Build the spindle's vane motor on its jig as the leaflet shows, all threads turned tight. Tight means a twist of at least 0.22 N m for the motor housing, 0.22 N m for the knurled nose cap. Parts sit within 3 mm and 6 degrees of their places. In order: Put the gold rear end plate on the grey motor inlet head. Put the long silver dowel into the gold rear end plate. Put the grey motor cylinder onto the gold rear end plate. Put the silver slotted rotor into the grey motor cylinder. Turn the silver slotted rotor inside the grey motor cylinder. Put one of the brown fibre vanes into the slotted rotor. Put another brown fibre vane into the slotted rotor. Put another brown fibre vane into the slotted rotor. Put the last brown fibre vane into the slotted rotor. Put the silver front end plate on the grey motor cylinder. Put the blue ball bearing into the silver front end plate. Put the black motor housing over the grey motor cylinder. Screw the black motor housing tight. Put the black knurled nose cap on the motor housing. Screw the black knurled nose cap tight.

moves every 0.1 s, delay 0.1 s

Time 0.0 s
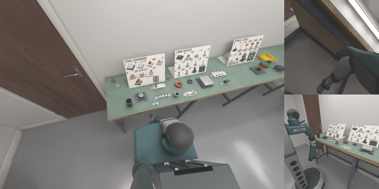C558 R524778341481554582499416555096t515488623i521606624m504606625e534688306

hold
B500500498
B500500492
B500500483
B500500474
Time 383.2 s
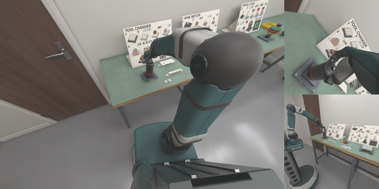C558 R514619395511599505466500594050t510513624i525577625m506580625e536528289

R507500502496522514500
R508500502497522514500
R510501501499521514500t505529493m499483496
R511501500500521515500
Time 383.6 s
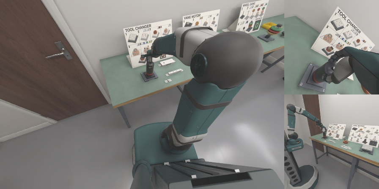C558 R514619395494600499491500600046t520517624i524575625m507580625e537528289

R512501500501522515500t500526494
R513501499501521516500t496524494i498490498m498484496
R512501498503521516500
R512502497504520516500
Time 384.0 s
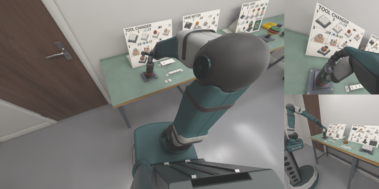C558 R514619395471596507522499597045t518518624i524575625m508581625e538527286

R513502496505519517500
R514503496506519517500
R514503495508518517500
R512503494508515517500
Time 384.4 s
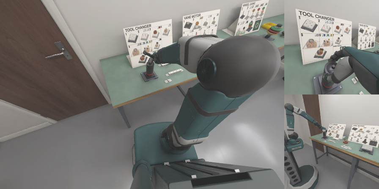C558 R514619395453585524546499589046t516518624i525576626m508582626e539526283

R512502495505510511500
hold
R511501496500503501500
hold
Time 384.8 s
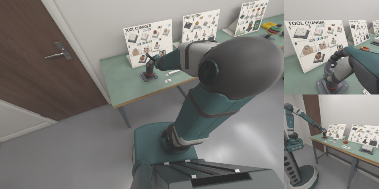C558 R514619395446577535554499584046t515518624i525576626m508582626e539526283

hold
Rt502519496i498491498m498487497
Rt500507499i499497499m499495499
Rt500499500i500501500m500501500
R510501496t500497500i500502500m500503500
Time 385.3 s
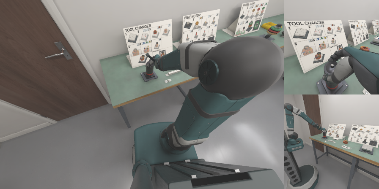C558 R515620395446576536555500584050t517516624i526579626m508583626e538526283

Rt498497500i499503500m500505500
Rt498485499i499515499m499515499
Rt498483499i498516499m499510500
Rt499489500i499510500m499503500
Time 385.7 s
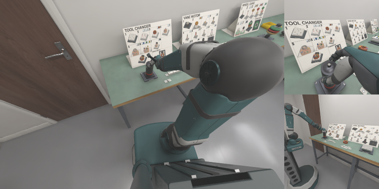C558 R516620394446576536556500583071t515505624i525589626m508594625e538526282

Rt500498500i499501500
Ri500497500
Rt501502500m499499500
Ri500499500
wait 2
R500488500
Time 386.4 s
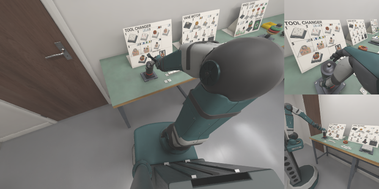C558 R516620394446576536556500583078t515500624i524593625m506593626e538526282

R502477501
R511470503500502500500
R521470506500505500500
R530472508500507500500
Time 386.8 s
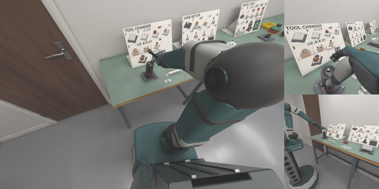C558 R518612395447577537557500582077t515500624i524593625m506593626e539526277

R536474510500508500500
R539475511500509500500
R538477510500508500500
R525485506500505500500
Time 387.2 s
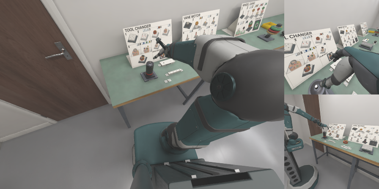C558 R531601399451576542566500576077t515500624i524593625m506593626e540525273

hold
hold
R502500500
hold
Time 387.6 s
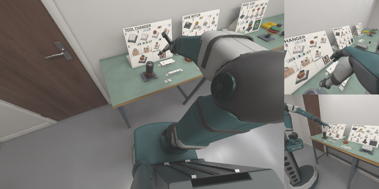C558 R537597400453577544569500572077t515500624i524593625m506593626e540525273

hold
R500500500500500500500
hold
hold
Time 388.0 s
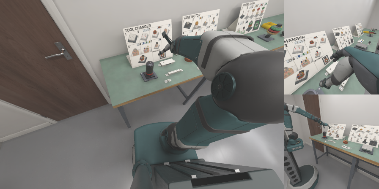C558 R538597401453577544569500572077t515500624i524593625m506593626e540525273

hold
hold
hold
hold
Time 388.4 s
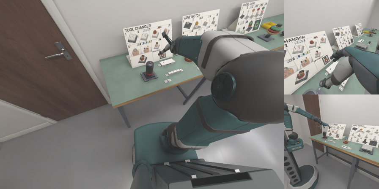C558 R538597401453577544569500572077t515500624i524593625m506593626e540525273

done
